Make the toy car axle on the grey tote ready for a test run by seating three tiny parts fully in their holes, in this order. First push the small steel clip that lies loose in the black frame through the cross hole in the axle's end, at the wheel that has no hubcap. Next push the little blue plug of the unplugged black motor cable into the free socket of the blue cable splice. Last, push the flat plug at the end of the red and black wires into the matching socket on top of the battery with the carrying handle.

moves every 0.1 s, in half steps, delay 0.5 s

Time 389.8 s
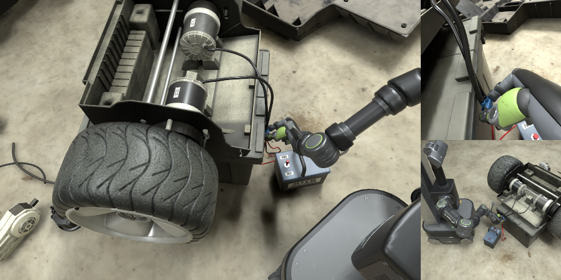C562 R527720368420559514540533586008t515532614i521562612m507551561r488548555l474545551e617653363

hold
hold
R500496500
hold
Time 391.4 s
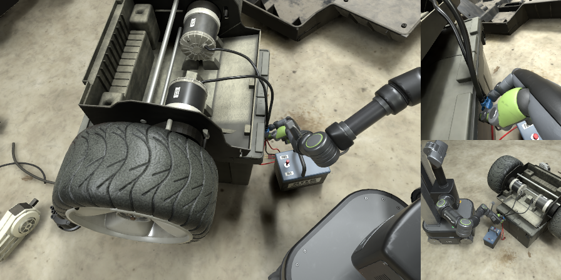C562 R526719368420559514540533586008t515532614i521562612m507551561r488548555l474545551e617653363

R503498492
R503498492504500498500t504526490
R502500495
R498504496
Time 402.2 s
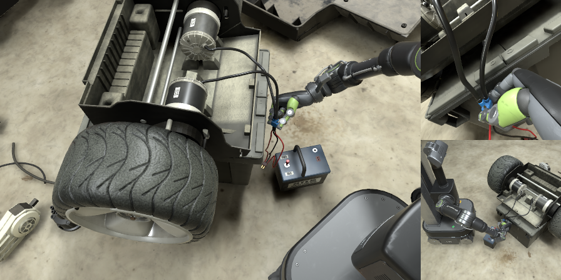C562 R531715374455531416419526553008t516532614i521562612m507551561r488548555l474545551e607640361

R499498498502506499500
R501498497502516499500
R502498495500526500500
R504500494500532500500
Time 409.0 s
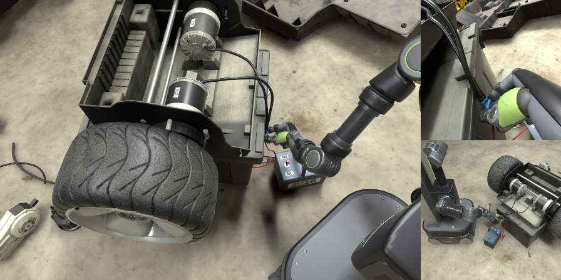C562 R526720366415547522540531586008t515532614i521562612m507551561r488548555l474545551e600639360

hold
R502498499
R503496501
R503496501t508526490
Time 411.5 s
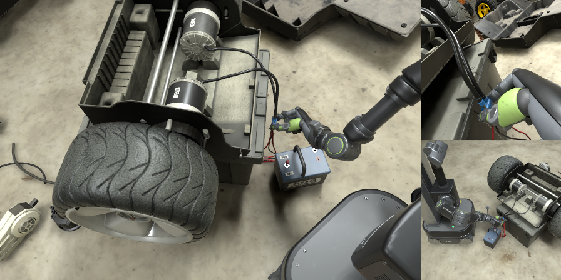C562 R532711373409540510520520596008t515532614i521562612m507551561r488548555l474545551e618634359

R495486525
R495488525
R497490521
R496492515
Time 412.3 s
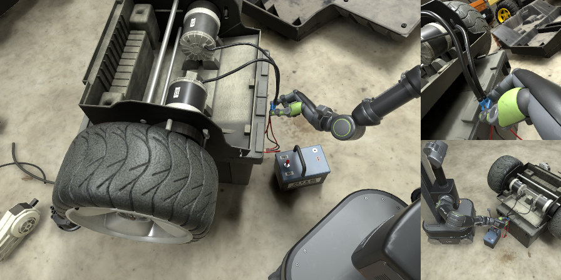C562 R531706381407537503508513599008t515532614i521562612m507551561r488548555l474545551e624632357

hold
hold
Rt507526490
hold
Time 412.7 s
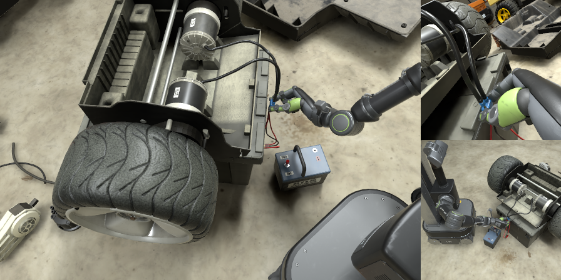C562 R531705384407537503508513599008t515532614i521562612m507551561r488548555l474545551e624632357

hold
hold
hold
hold
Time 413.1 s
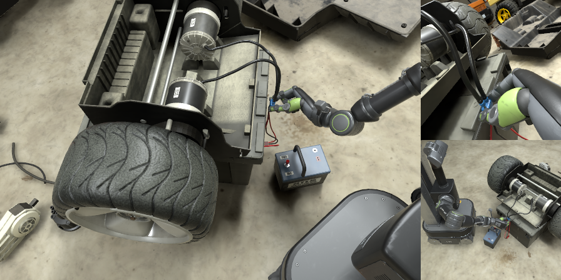C562 R531705384407537503508513599008t515532614i521562612m507551561r488548555l474545551e624632357

hold
hold
hold
R496498500497500499500
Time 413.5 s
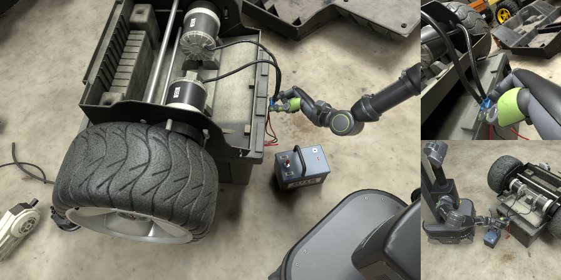C562 R531705384407537503508513599008t516532614i521562612m507551561r488548555l474545551e624632357

R493500499494500501500
R489500501494500501500
R489502501494500501500
R500498500500500500500
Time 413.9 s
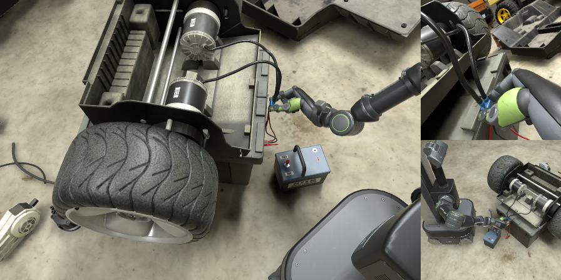C562 R531705384407537503508513599008t516532614i521562612m507551561r488548555l474545551e624632357

R504500498500500500500
hold
hold
Rt504527490
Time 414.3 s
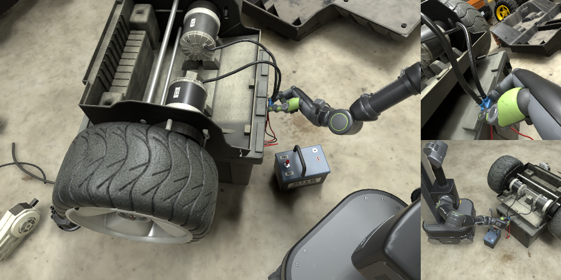C562 R529705384407537502508516598009t517532614i521562612m507551561r488548555l474545551e623632357

hold
hold
hold
hold
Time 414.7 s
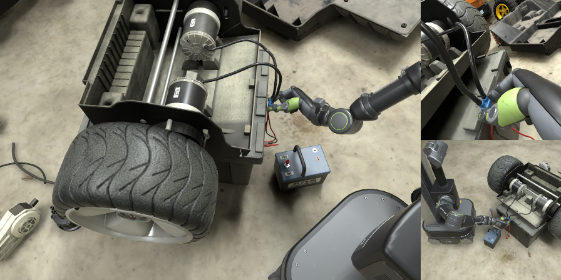C562 R530705384407537502508517598009t517532614i521562612m507551561r488548555l474545551e624632357

R500500500499500498500
hold
R500502500
hold
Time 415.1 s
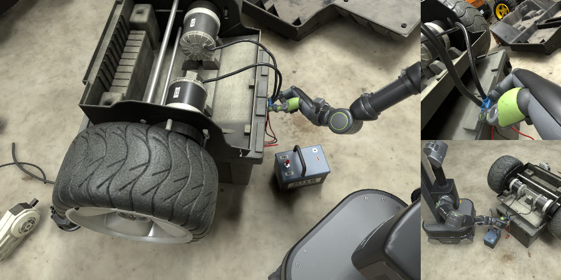C562 R530705384407537502508517598008t515532614i521562612m507551561r488548555l474545551e624632357

R497504499
R497504499
R500498500
hold
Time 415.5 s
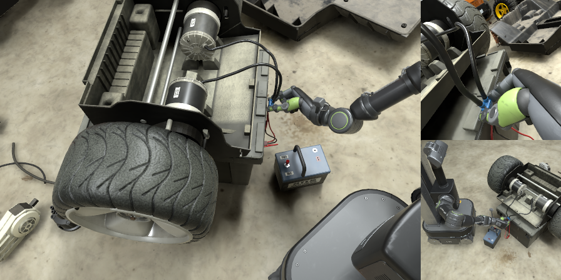C562 R530705384407537501509517598008t515532614i521562612m507551561r488548555l474545551e624631356

hold
hold
hold
hold
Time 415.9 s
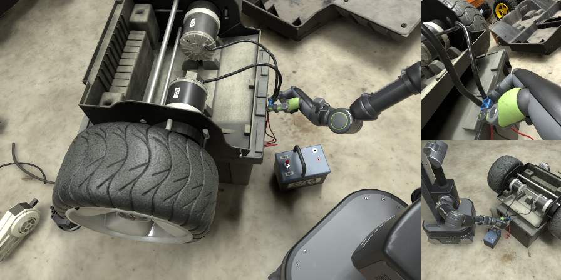C562 R530705384407537502509517598008t516532614i521562612m507551561r488548555l474545551e624632356

R497500499
R497496499
R497494499
R499492498
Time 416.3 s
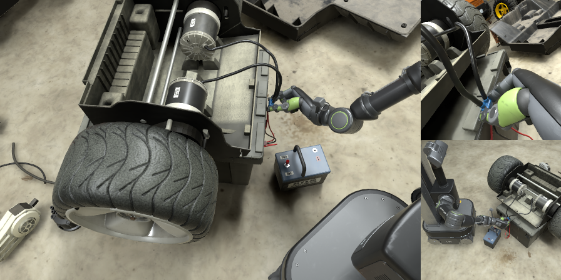C562 R530705384407537501509517598008t515532614i521562612m507551561r488548555l474545551e624631356

R500490500
R496490500
R494494501
R491496500
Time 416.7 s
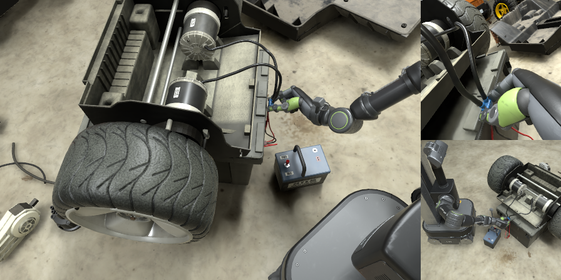C562 R530705384407537501509517598008t515532614i521562612m507551561r488548555l474545551e624631356

R493498499
R493498499
R494498501t507526490
hold
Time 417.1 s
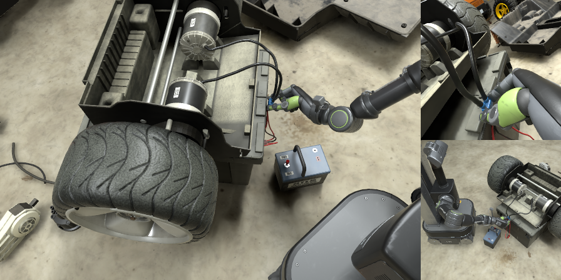C562 R529703384407537501509517598008t515532614i521562612m507551561r488548555l474545551e623630356

hold
R500498500
hold
hold
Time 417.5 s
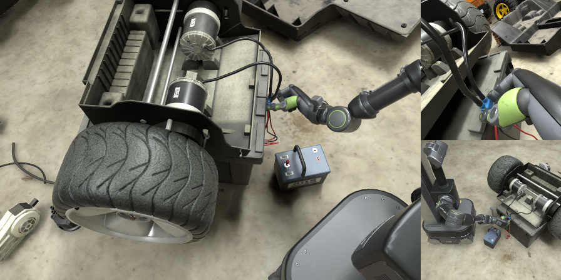C562 R528703384407537502509517598008t514532614i521562612m507551561r488548555l474545551e622630356

hold
hold
hold
hold
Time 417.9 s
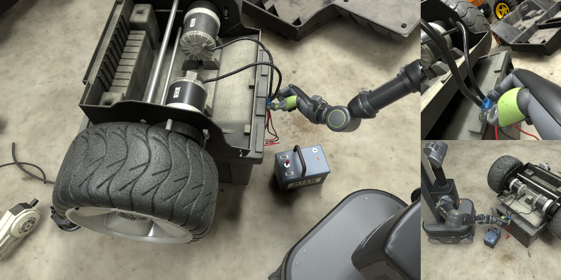C562 R528703384407538501509517598008t515532614i521562612m507551561r488548555l474545551e622630356

R499500498
hold
R499502498
hold
R497502499
hold
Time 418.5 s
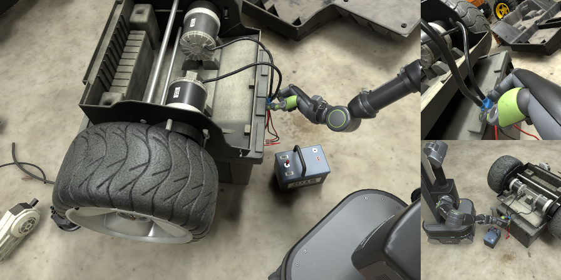C562 R528703384407538501509517598008t515532614i521562612m507551561r488548555l474545551e622630356

R497502499
R500498500t507527489
hold
R497498499
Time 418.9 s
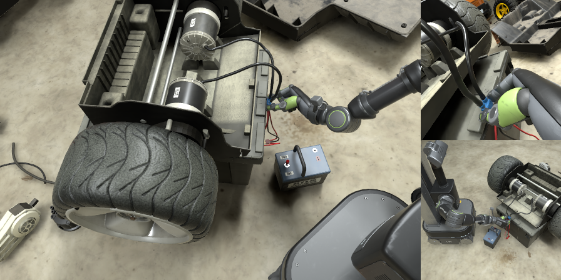C562 R528704384407537502509517598008t515532614i521562612m507551561r488548555l474545551e622630356

hold
hold
hold
hold
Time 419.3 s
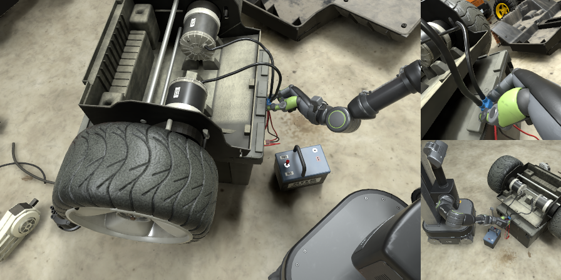C562 R528704384407537501509517598008t515532614i521562612m507551561r488548555l474545551e622631356

hold
R500500500
hold
hold
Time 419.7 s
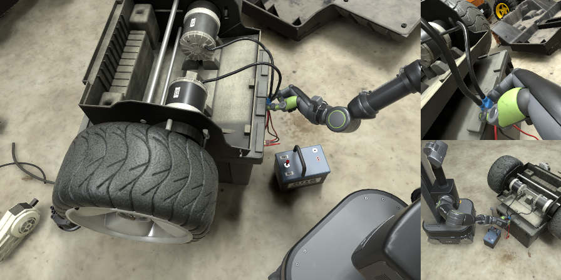C562 R528704384407537502509517598008t516532614i521563612m507551561r488548555l474545551e622631356

R499500498
hold
hold
hold
hold
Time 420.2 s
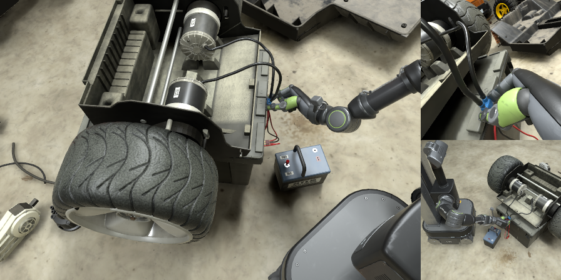C562 R528704384407537501509517598008t516532614i521563612m507551561r488548555l474545551e622631356

R497500499
hold
R499502498
hold
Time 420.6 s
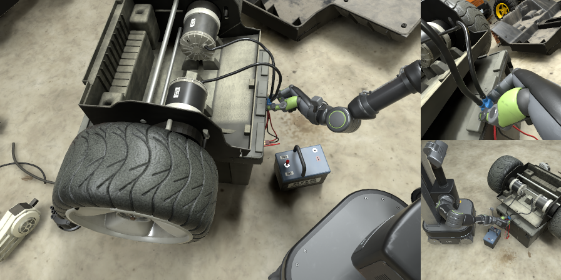C562 R529704384407537502509517598008t516532614i521563612m507551561r488548555l474545551e622631356

hold
R497502499
hold
hold
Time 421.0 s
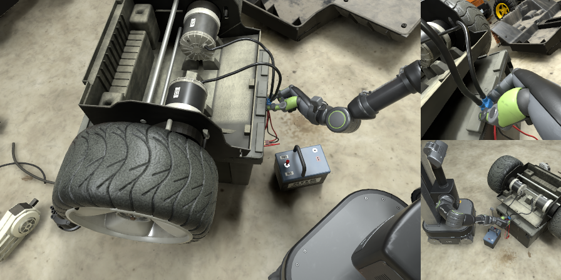C562 R528704384407537502509517598008t516532614i521563612m507551561r488548555l474545551e622631356

R500498500
hold
Rt505526490
hold
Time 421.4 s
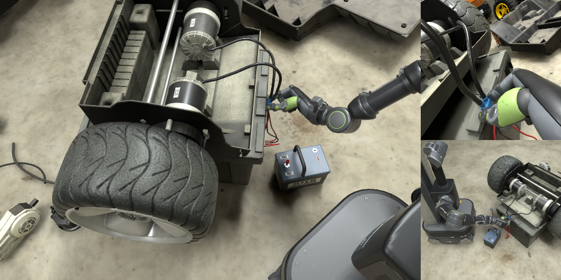C562 R529704384407537502509517598008t517532614i521563612m507551561r488548555l474545551e622631357

hold
hold
Rt505524491i500486496
Rt504520493i499489497
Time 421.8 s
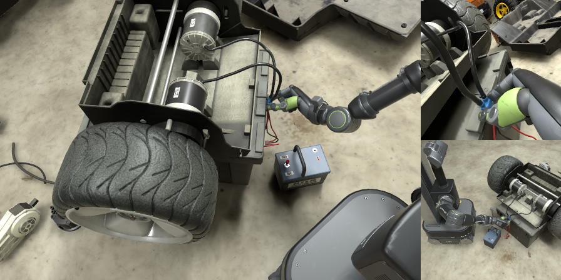C562 R529704384407537501509517598008t516532614i521563612m507551561r488548555l474545551e623631356

Rt503517494i499491497
Rt503515495i501492498
Rt502513496i501492498
Ri501493499
Rt502512497i501494499
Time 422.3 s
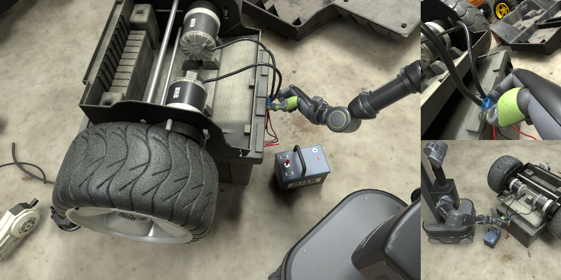C562 R529704384407537501509517598008t516532614i520563612m507551561r488548555l474545551e623631356

Rr500500501
Rt501511497i501494499m500500501
Rt501510497l500500501
Rr500500501
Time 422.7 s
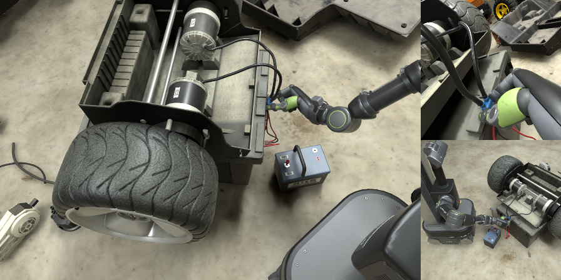C562 R529704384407537502509517598009t516532614i519564612m507551561r488548555l474545551e623631356

Rm500500501
hold
R497500499t501510498r500499501
hold
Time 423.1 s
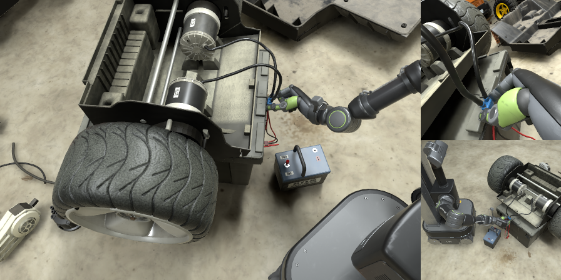C562 R529704384407537501509517598009t516532614i519564613m507551562r488548556l474545551e623631356

R496500500m500499501l500500501
R496500500t501510497
hold
hold
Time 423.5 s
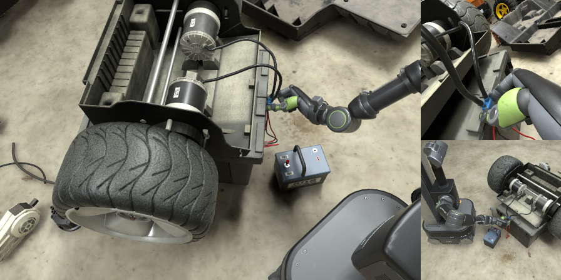C562 R529704384407537501509517598009t515532614i519564613m507551563r488548556l474545552e623631356

hold
hold
hold
hold
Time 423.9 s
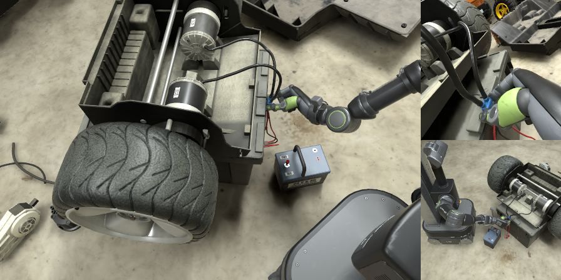C562 R528704384407537502509517598009t515532614i519564613m507550564r488547557l474545553e622631356

R496498500
hold
R497496499
R497496499t500509498
R497496499
R497494499
hold
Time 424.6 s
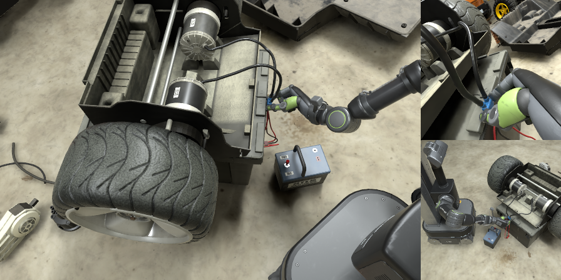C562 R528704384407537502509517598009t514532614i519564613m507550564r488547557l474545553e622631356

hold
R498498501
hold
hold
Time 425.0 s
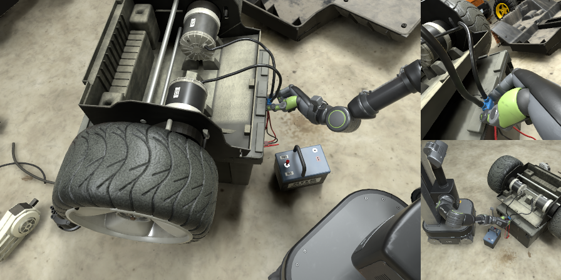C562 R528703384407538501509517598009t513532614i519564613m507550564r488547557l474545553e622630356

Rt503509498
hold
hold
hold
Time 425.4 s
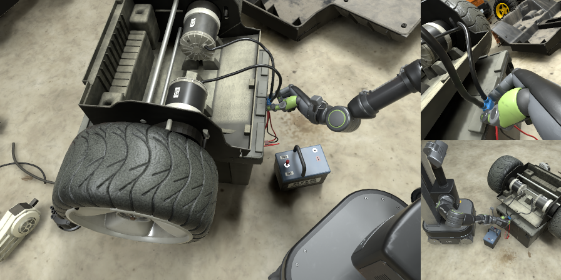C562 R528703384407537501509517598008t512532614i519564613m507550564r488547557l474545553e622630356

hold
R497498499500506500500
R497498499500512500500
R498498496500516500500
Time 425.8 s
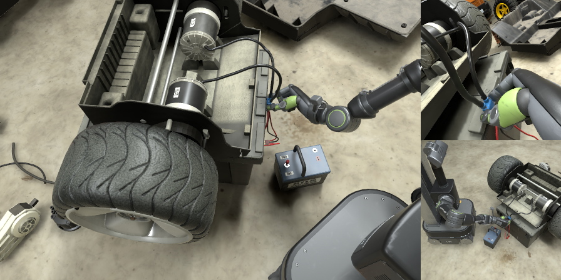C562 R528703384407537501509517598009t513532614i519564613m507550564r488547557l474545553e622630356

R496498497500516500500
R496498497502512499500
R495500498
R495500498501504502500
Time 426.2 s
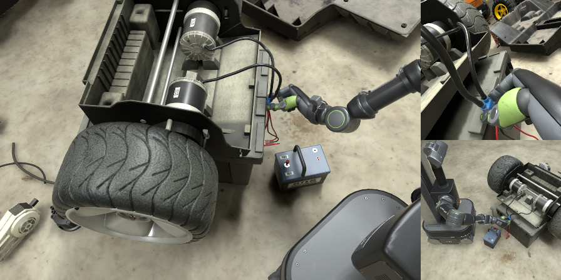C562 R528703384407537505512518598009t513532614i519564613m507550564r488547557l474545553e621630356

hold
Rt504509498
R494500501
hold
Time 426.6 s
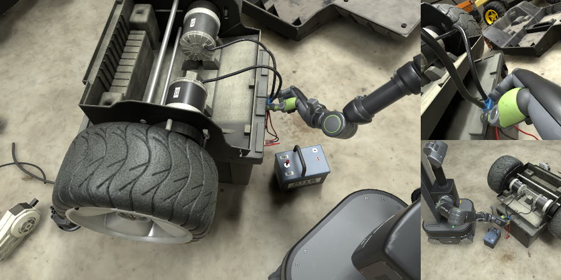C562 R528703384408538512520517597008t512532614i519564613m507550564r488547557l474545553e618629356

hold
R494500501502500499500
R496500500502496499500
R496500502500494500500
R496500502500494500500t505509498
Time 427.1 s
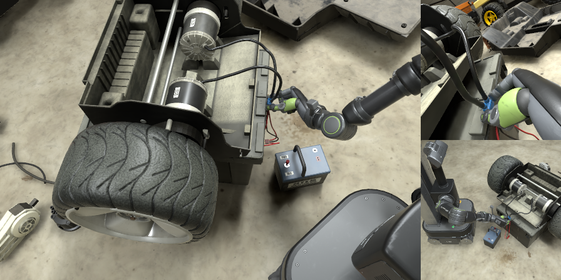C562 R528703384408537513521518596008t512533614i519565613m507550564r488547557l474545553e618629357

R496500502500494500500
hold
R497498499
hold
hold
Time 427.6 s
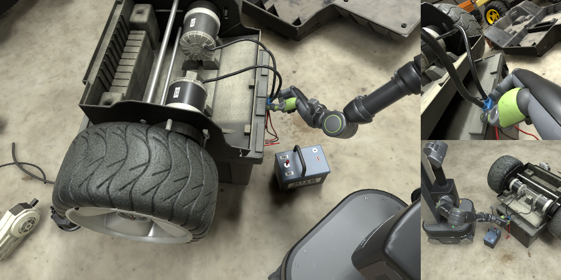C562 R528703384408537510517518597008t513533614i519565613m507550564r488547557l474545553e619629356

hold
Rt503508498i500495499
Rt503507498m500500501r500500501
Ri500496499m500500502l500499501
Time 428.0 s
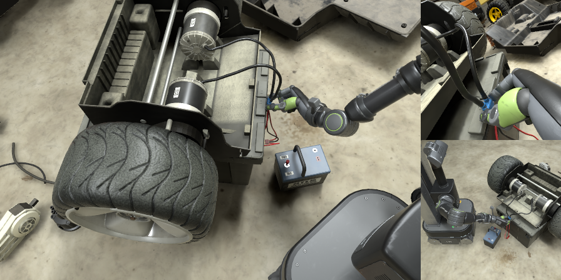C562 R528703384408538508516518597008t514532614i519565613m507550564r488547557l474545553e620629356

Rt503506499r500500502
Rt502506499i500497500m500500502l500499502
Rm500500502r500500502
Rt502506499
Rr500500502l500500501
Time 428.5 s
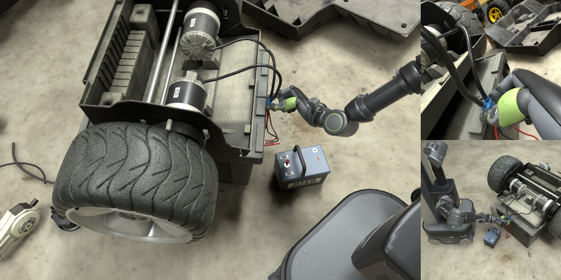C562 R528703384408537508516517597009t514532614i519565613m507550564r488547557l474545553e620629356

Rt501505499m500500501
hold
hold
Rt500502500i500498500
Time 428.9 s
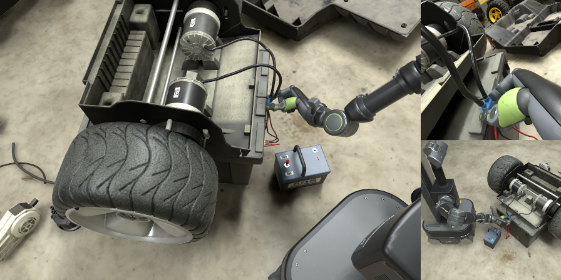C562 R528703384408537508516517597009t514532614i519566613m507549567r488547560l474544555e620629356

Rt501500500i500499500
Rt500499500i500501500
Rt501498500i500501500
Rt501497500i500502500
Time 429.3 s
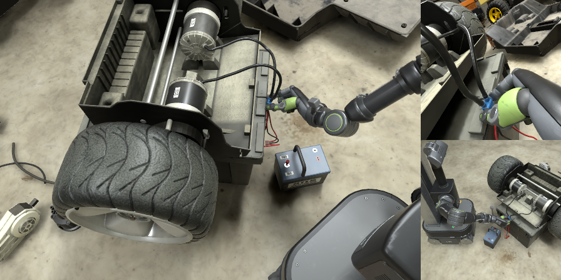C562 R528703384408537508516517597009t514533614i519566613m507549568r488547561l474544556e620629356

hold
Ri499503500
Rt500498500i499504500
Rt500499500i499505500
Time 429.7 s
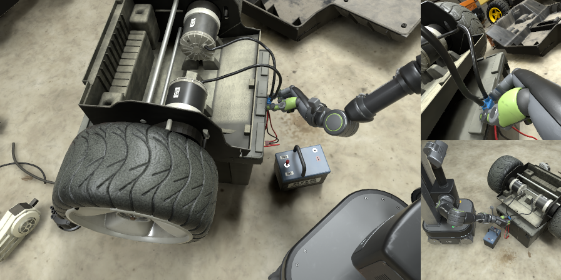C562 R528703384408537508516517597010t514532614i519567613m507549568r488547561l474544556e620629356

Ri500504500
hold
Ri500503500
hold
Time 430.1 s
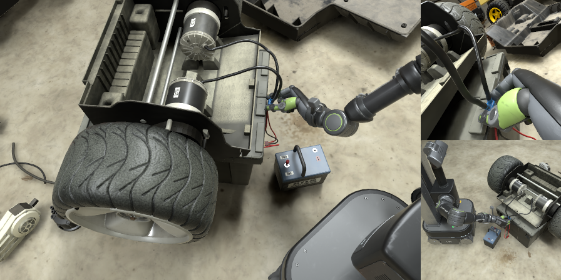C562 R528703384408537508516517597012t515529614i519566613m507549568r488547561l474544556e619629356

Ri499503500
hold
hold
Ri500502500
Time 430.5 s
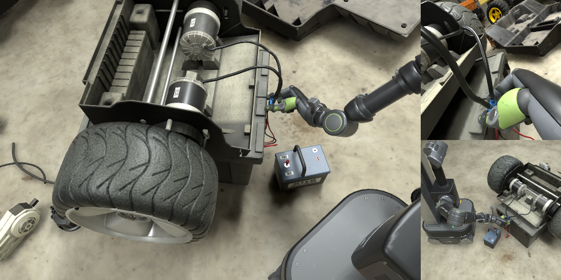C562 R528703384408537508516517597013t515529614i519567613m507549568r488547561l474544556e619629356

Rm500500501r500500501l500500501
Rt501501499i500504500m500500502
Rt501502499r500500502l500500502
hold
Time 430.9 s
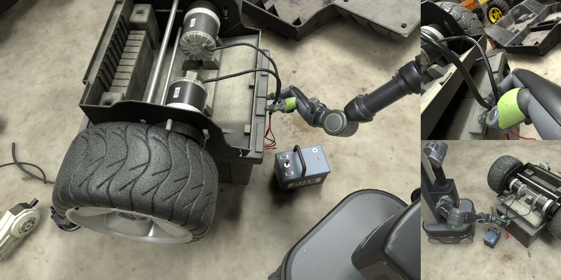C562 R528703384408537508516517597013t515529614i519566613m507549568r488547561l474544556e619629356

Rm500501501
hold
hold
hold
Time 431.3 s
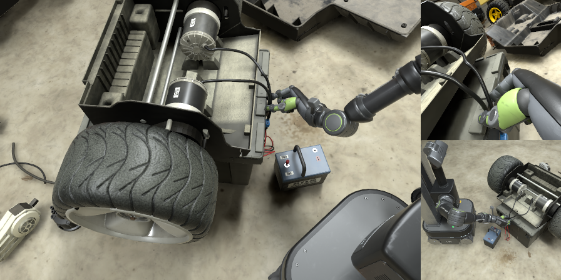C562 R528703384408537508516517597012t515529614i519565613m507549569r488547562l474544557e619629356

hold
hold
hold
hold
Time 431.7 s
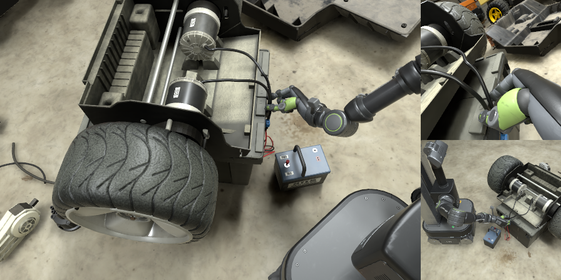C562 R528703384408537508516517597011t516530613i519566613m507550570r488547563l474544558e619629356

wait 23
R511498499t501497500i499507500
R521498498t500493500i498510500
R534502496t500494500
R537508497503498501500t500496500
R532522497504496504500
R521536498505492506500
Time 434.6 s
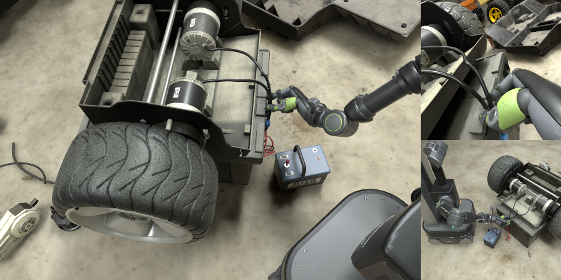C562 R528703384408537508516517597012t516530613i519566613m507550570r488547563l474544558e620629356

R516546501505492506500
R512548501505492506500
R510542502505494506500
R507532501503494505500
